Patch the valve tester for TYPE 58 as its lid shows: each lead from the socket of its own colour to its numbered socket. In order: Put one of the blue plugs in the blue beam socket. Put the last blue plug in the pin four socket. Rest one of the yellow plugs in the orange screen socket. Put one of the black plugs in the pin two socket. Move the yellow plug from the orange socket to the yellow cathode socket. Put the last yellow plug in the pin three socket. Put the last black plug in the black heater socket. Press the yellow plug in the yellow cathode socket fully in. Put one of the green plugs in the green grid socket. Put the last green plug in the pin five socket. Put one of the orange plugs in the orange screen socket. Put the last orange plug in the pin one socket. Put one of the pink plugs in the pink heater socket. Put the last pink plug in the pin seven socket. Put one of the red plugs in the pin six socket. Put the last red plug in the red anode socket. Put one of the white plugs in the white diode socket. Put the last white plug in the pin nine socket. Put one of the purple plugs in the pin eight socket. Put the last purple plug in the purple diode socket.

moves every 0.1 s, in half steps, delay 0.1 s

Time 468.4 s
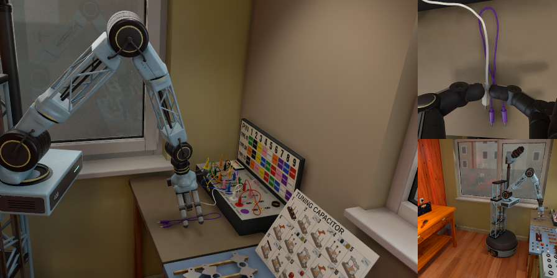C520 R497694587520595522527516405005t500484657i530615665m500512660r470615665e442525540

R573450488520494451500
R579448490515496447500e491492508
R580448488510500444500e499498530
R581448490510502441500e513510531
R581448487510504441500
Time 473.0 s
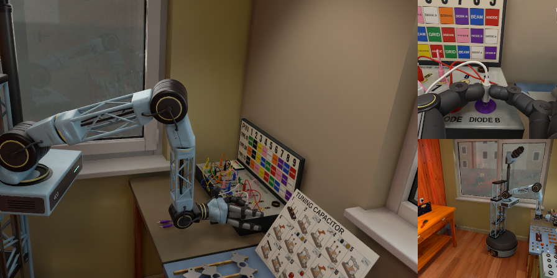C520 R554685579593499537537502407005t500484658i530613666m500512660r470613666e476573536

Rt500507497i500497502m500489494r500496502
hold
Rt500507496i500496502m500488493r500497502
R500500500
Rt500508495i500496502m500486492r500497502
R498500499
R496502499t500509495i500497502m500485491r500496502
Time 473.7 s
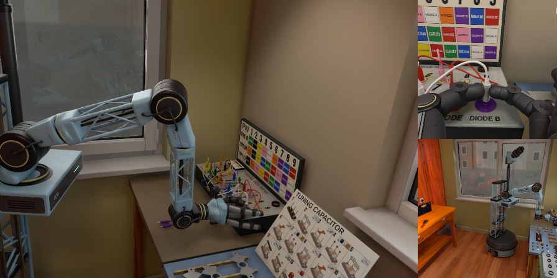C520 R554685579593499537537502407005t500484658i530607670m500512660r470607670e476573536

R497504500
R500504503t500510494i500497502m500483490r500496502
R505504504t500511494i500496502r500496502
R506504502i500496502m500482489r500496502
R503504500
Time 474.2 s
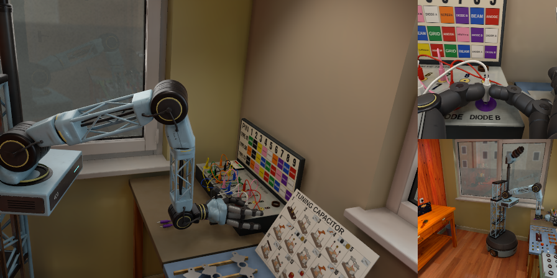C520 R554686579593499537537501407004t500484658i530602672m500512660r470602672e476574536

R500504497t500512493i500497502m500480488r500497502
hold
R498504499t500513492i500496502m500479487r500496502
hold
R500504500i500496502r500496502
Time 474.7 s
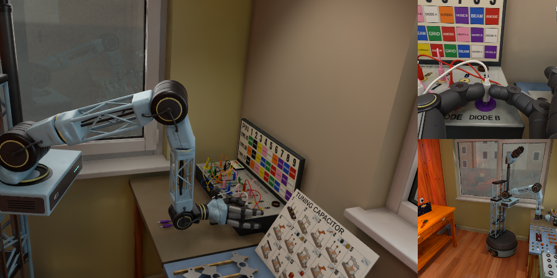C520 R554686579593499537537502407004t500484658i530599674m500512661r470599674e476574536

hold
hold
R500502500t500508495m500487492
R500502500499500502500t500501499i500501499m500497499r500501499
R501500498498498506500t500499500m500501500
R501498498495494509500
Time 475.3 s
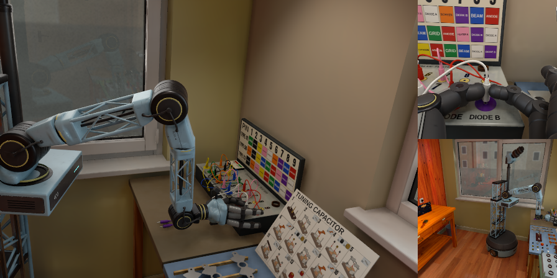C520 R554686579593500537537501407004t500484658i530595676m500512661r470595676e476572536

R503494497490490518500t500498500m500502500
R504490495484488528500m500502500
R504486495479486537500t500495500m500505500
R503486497475488542500t500491500i500512494m500508500r500512494e443400515
R503490497474492544500t500491500i500520489r500516491e440404538
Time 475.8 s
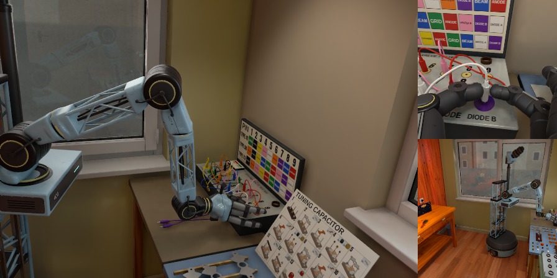C520 R555685579587521544545500411010t500481658i530596675m500514661r470596675e469559535

R503492500473498545500t500495500i500517490r500521487
R503494500474504544500t500500499i500515489r500517488
R501496498473508542500t500502500i500511491r500513491
R500498500474514544500i500509493m500501499
R500498503476520545500r500504497
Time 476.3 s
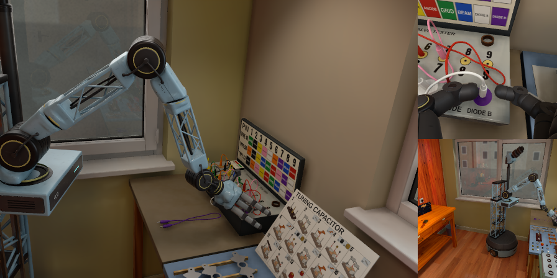C520 R555685578569564533545497411022t500475658i530621660m500521661r470622659e454537544

R500496500477526543500i500502498
R500498500480530543500
R500498503483534543500
R502500501485538543500e509522552
R502502504488542542500
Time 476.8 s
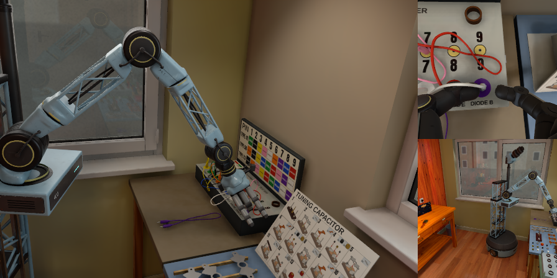C520 R555685578547588508525496403022t500476658i530624657m500522660r470625657e450535555

R503506505491544542500
R502510507495544540500
R503514505497544534500
R502512504498536527500
R502510504499526520500
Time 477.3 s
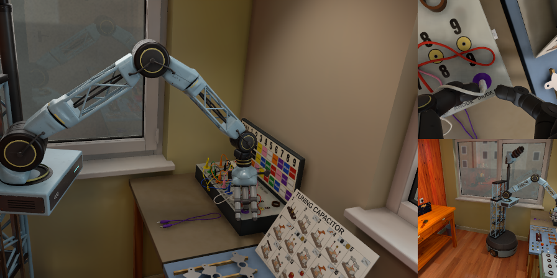C520 R554686578512599492488493401022t500476658i530624657m500522660r470625657e457546562

R502506501501514511500m500497500
Rm500495500
hold
Rm500495500
Rm500495500
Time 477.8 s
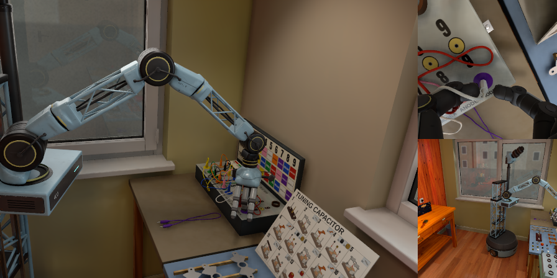C520 R554687579502600491477492403018t500476658i530624657m500518660r470625657e461551563

Rm500495500
Rm500495500
Rm500495500
Rm500495500
R500500500m500495500
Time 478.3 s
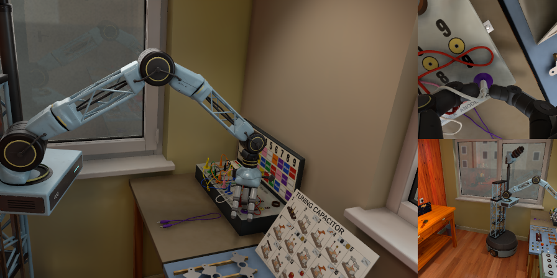C520 R554687579502600491477492403011t500476658i530624657m500511660r470625657e461551563

Rt500502500m500499500
Rt500507498i500497503m500493496r500498502
Rt500512495i500495505m500487491r500494505
Rt500514493i500493506m500482488r500491508
R500500500t500513493i500492506r500492507
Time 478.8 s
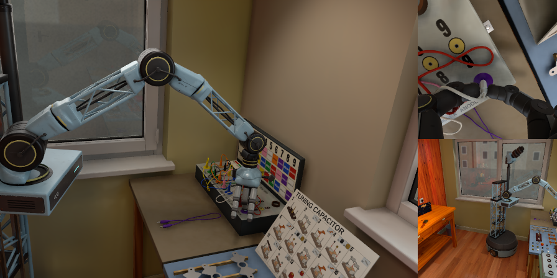C520 R554687579502600491477492403007t500478658i530623659m500509660r470623659e461551563

Rt500513494i500492506m500481489r500492506
Ri500492506m500481488r500492506
Rt500513493i500492505m500480488r500494504
Rt500514493i500492505r500498501
Ri500492505m500479487
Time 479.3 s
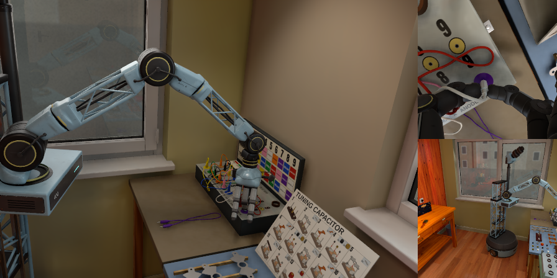C520 R554687579502600491477492403005t500480658i530611668m500509660r470609670e461551563

R500496500498500499500i500492505r500502499
R498490499i500492505
R498480499500500497500
R502466501500502497500
R504458501498504496500t500515492i500499500m500479486
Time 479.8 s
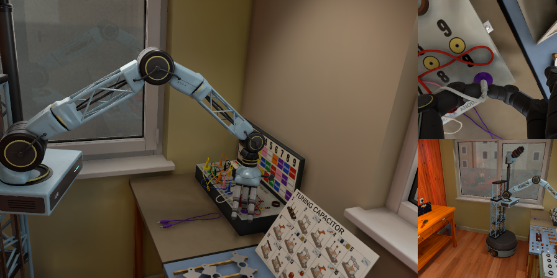C520 R554686579503600491477492403005t500480658i530599675m500508660r470606671e460550564

R515460507500508497500
R529464511500514500500
R547472516500520500500i500498500m500478486
R559490523500524500500
R558506524500524500500t500515492i500497501
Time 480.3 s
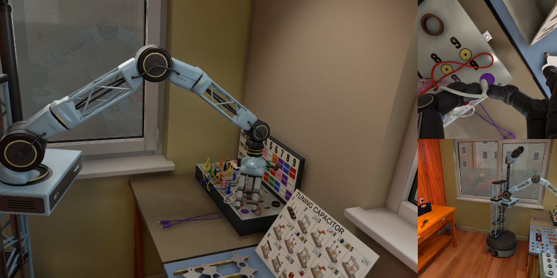C520 R560675581504599490467492406005t500480658i530597675m500508661r470607671e459550566

R550520518500522500500
R534526512498514499500
R518530507498508499500
R507526504
R503520500
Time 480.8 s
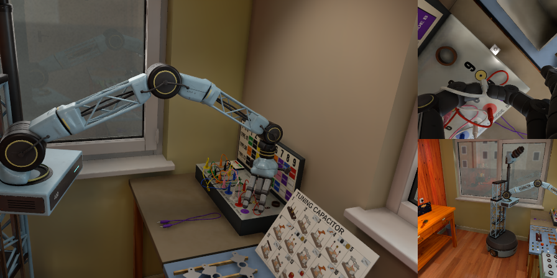C520 R571681585501599489452491413005t500480659i530595676m500508661r470607671e467566570

R501510498
R498504499
hold
hold
R500500500
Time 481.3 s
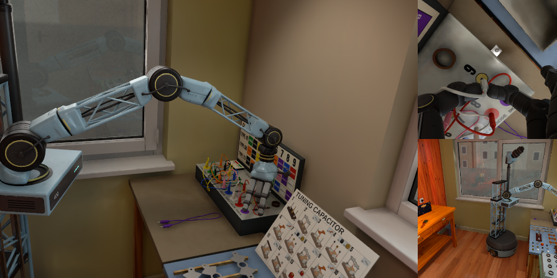C520 R571683585502599489452491413005t500480659i530594676m500508661r470607671e467566570

hold
R500504503503500500500
R500506503
R499508502
R499508502
R500508500
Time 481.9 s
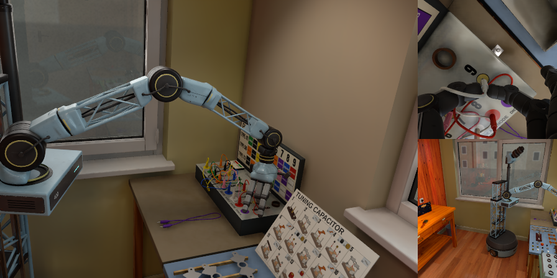C520 R571684586502599490452492413005t500480659i530594676m500508661r470607671e467567570

R500508500
R500506500502500501500
hold
hold
hold
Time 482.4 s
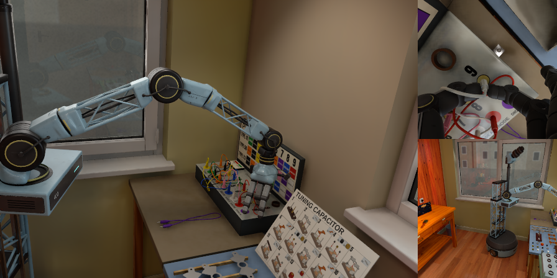C520 R571686586502600491452493412005t500480659i530594676m500508661r470607671e468568570

R499510502
R500518500
R498524499
R500528497
R500532497499500502500
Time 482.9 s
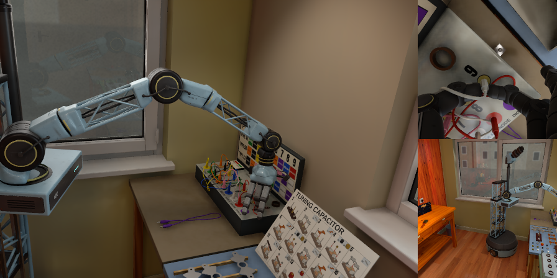C520 R571687586502600491452493412005t500481658i530594676m500509660r470607671e468568570

R498540499
R503532500
hold
R505520497
R504520493
hold
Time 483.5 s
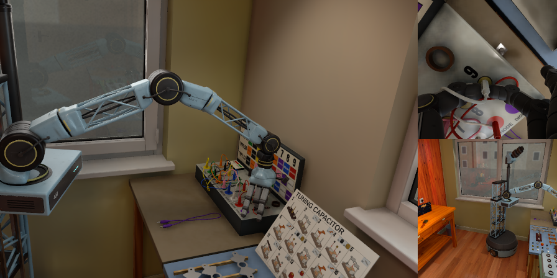C520 R570690587502600491452493412005t500481657i530594676m500510660r470607671e469570571

hold
R504510493e508510491
R504502493t500512495i500508496m500483490r500505496
R504492493t500504498i500517491m500497496r500509493
R501484496t500496500i500525485m500510499r500517486
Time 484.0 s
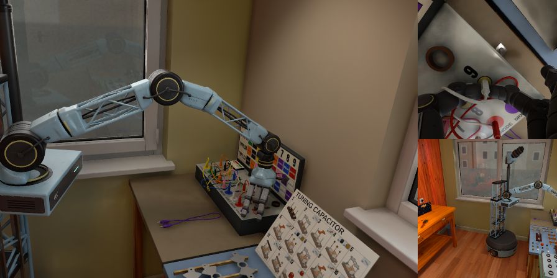C520 R570690587502600491453493412005t500481658i530596676m500509661r470607671e469569570

R493470499t500492499i500517489m500516499r500518486
R482456506t500487501i500515488m500521499
R468454517t500488501i500508493m500513501
R458460522t500494501m500505501r500504496
R454450524
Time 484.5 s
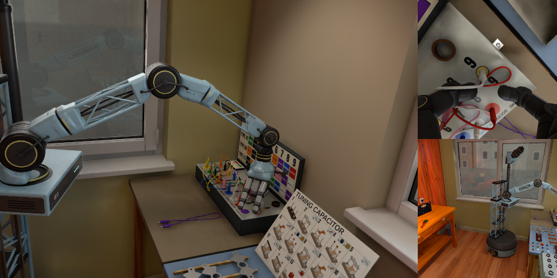C520 R567682588502600491452492412034t500471658i530622659m500528659r470623658e465562570

R458440522t500501499
R466446519m500499500r500504496
R477462512t500502500r500503497
R488482505t500501500
hold
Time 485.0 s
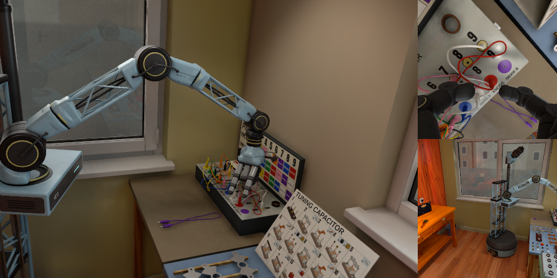C520 R557669593502600490452492412034t500470658i530624657m500528660r470621660e456549573

R500500500
Rr500503497
hold
hold
R490502497500498500500r500503497
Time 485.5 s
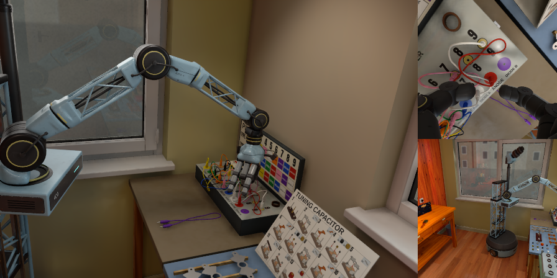C520 R557669593501600490452492412034t500470658i530624657m500528660r470619662e456549573

R474504494500494500500t500501500m500498500r500505495
R451506490500488500500t500505500m500495500r500506495
R431508489502484501500m500495500e467450483
R409512484500480503500m500495500e460442480
R394518480500478503500t500503500
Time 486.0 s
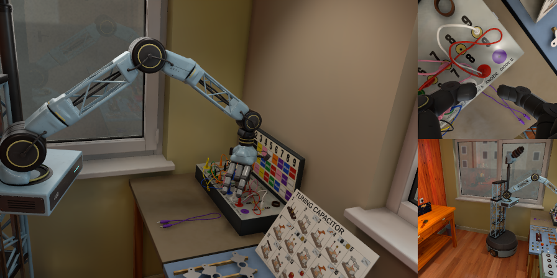C520 R547670592502600491459492409027t500473658i530624657m500524660r470622660e451542571

R384526479500476503500t500503500m500498500
R383534481500474503500t500499499m500498499
R387540479502474504500t500502498i500497503m500493497r500498501
R389546480501476506500t500501500i500501500m500499500r500501499
R390548479499476504500t500502500i500499501m500498500r500501499e479476488
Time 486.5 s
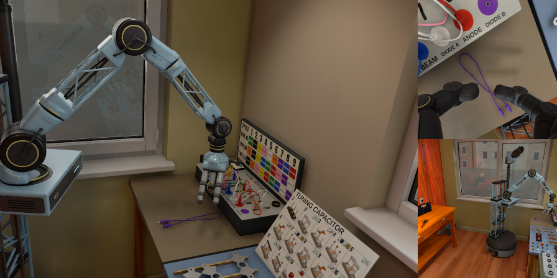C520 R518678587503600492481493402021t500475657i530624657m500519659r470623658e439528567

R389550480500476503500t500501501i500501499m500503502r500505496
R389550478500476503500i500501499
R389550480500476503500i500504496r500502498
R392548483500476503500m500501500
R396548481500476503500
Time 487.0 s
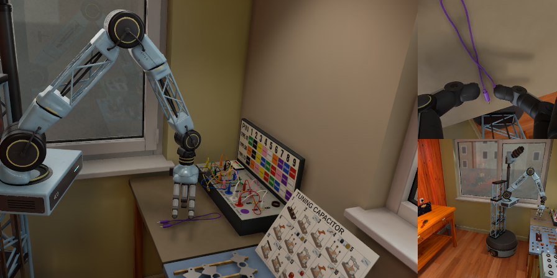C520 R489692582502600492503492400019t500477658i530622659m500520660r470625657e434523566

R408542483500480503500
R425534487500484503500i500504496
R448522491500488503500
R467514493500492503500
R483508496
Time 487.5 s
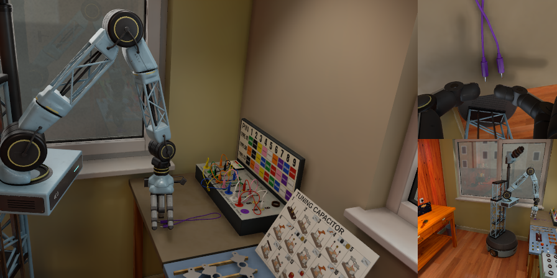C520 R467702578502600493521493402020t500477658i530622659m500520660r470624657e432523569

hold
hold
hold
R512504505496498499500
R525508508490494497500
